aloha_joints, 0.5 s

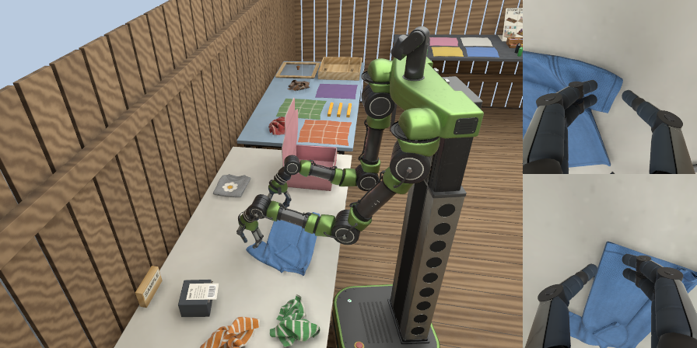R joints 5 -3 112 10 -70 165, 503 -238 59, 0 0 -100, -98 -17 0, 35, tips 0 -26 146, 12 26 147, -12 26 147. L joints -20 23 77 8 -61 168, 636 0 58, 0 0 -100, 85 -52 0, 35, tips 0 26 145, 12 -26 146, -12 -25 146. Torso joints 646. Base. Camera 502 1297 1299, 4 -82 -56, -100 0 -7
[-0.357, 0.405, 1.346, 0.139, -1.065, 2.928, 0.27, 0.000, 0.026, 0.145, 0.012, -0.026, 0.146, -0.012, -0.025, 0.146, 0.081, -0.060, 1.951, 0.172, -1.213, 2.884, 0.28, 0.000, -0.026, 0.146, 0.012, 0.026, 0.147, -0.012, 0.026, 0.147, 0.646, 0.000, 0.000, 0.000]

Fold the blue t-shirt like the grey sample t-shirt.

[-0.349, 0.383, 1.262, 0.154, -0.960, 2.901, 0.27, 0.000, 0.026, 0.145, 0.012, -0.025, 0.146, -0.012, -0.025, 0.146, 0.079, -0.080, 1.850, 0.181, -1.093, 2.862, 0.28, 0.000, -0.026, 0.146, 0.012, 0.025, 0.147, -0.012, 0.026, 0.147, 0.646, 0.000, 0.000, 0.000]
